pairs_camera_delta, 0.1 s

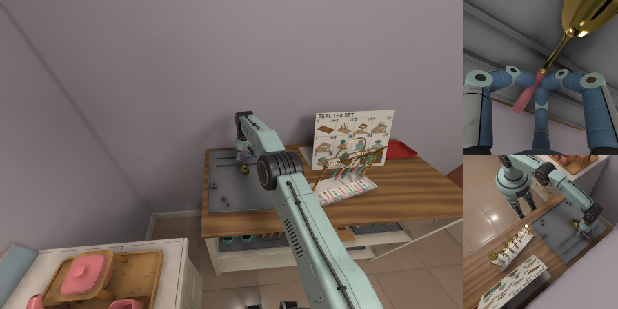R 55 16 906, -1 69 73, -100 5 -6, 6, tips 0 -16 133, 7 5 133, -7 5 133. Base. Head -3 44. Camera 673, 0 -72 -69

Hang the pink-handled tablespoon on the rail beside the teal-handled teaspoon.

position x=+0 y=-9 z=-9 rotation rx=+0.0 ry=+0.0 rz=+0.1 grip=-6 thumb thumb_x=+0 thumb_y=+3 thumb_z=-2 index index_x=-5 index_y=-3 index_z=-4 middle middle_x=+5 middle_y=-4 middle_z=-4
